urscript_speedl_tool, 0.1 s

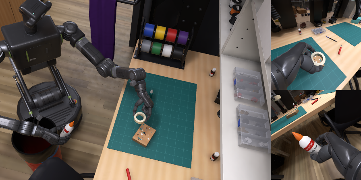R -267 1337 709, 61 53 59, 64 11 -76, 39, tips 16 19 124, 21 73 125, 4 73 125, -12 73 121, -28 69 109. L 148 1116 709, -28 79 -55, -89 -1 45, 34, tips 17 -13 124, 14 -80 125, 6 -45 62, -10 -43 56, -22 -42 51. Camera 2030, 8 78 62, 99 -11 0

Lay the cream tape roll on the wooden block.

speedl(in_tool([-0.176, -0.139, -0.046, 0.12, -0.25, 0.03]), a=5) # right
rq_move(190) # right
set_thumb([0.000, 0.000, 0.000]) # right
set_index([0.000, 0.000, 0.000]) # right
set_middle([0.000, 0.000, 0.000]) # right
set_ring([0.000, 0.000, 0.000]) # right
set_little([0.000, 0.000, 0.000]) # right
speedl(in_tool([-0.047, -0.049, 0.059, 0.06, 0.04, -0.11]), a=5) # left
rq_move(204) # left
set_thumb([-0.013, -0.008, 0.001]) # left
set_index([0.000, 0.000, 0.000]) # left
set_middle([0.000, 0.000, 0.000]) # left
set_ring([0.000, 0.000, 0.000]) # left
set_little([0.000, 0.000, 0.000]) # left
